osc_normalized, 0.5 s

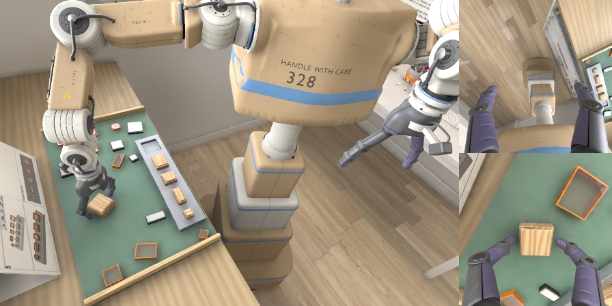R 225 -582 34, 0 0 -100, -88 48 0, 67, tips 0 -42 146, 0 41 147. L 345 36 386, 0 0 -100, 0 -100 0, 126, tips 0 75 146, 0 -74 147. Base. Camera 670 -359 767, -66 17 -74, 10 98 15

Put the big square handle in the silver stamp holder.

[0.000, 0.000, 0.000, 0.000, 0.000, 0.000, 0.19, 0.000, 0.051, -0.001, 0.000, -0.051, -0.001, 0.000, 0.000, 0.000, 0.000, 0.000, 0.000, -1.00, 0.000, 0.000, 0.000, 0.000, 0.000, 0.000, 0.000, 0.000, 0.000]
